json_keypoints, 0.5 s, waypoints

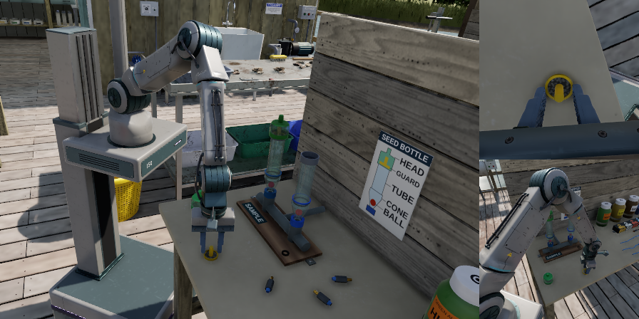R 487 -261 32, 1 0 -100, -90 -43 -1, 34. Camera 760 -965 701, -26 85 -46, 94 33 8
{"arm": {"points": [486.3, -260.8, 151.7, 511.6, -249.4, 31.9, 462.9, -272.8, 31.5]}}

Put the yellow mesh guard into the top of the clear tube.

{"arm": {"points": [486.3, -261.0, 149.2, 500.5, -255.1, 29.4, 474.4, -267.7, 29.1]}}
